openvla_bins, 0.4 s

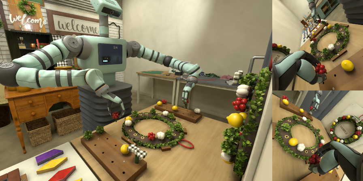R -96 113 619, 0 96 27, 99 5 -16, 29, tips 13 18 104, 18 60 105, 3 59 105. L 306 63 808, 0 96 28, 57 -22 79, 29, tips 13 -18 104, 18 -59 105, 3 -60 105. Base. Camera 396, 0 -96 -27

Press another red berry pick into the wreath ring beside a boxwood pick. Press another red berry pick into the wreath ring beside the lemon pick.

163 112 192 128 128 129 47 128 128 128 128 128 128 128 128 128 82 145 76 128 128 128 46 128 128 128 128 128 128 128 128 128 128 128 128
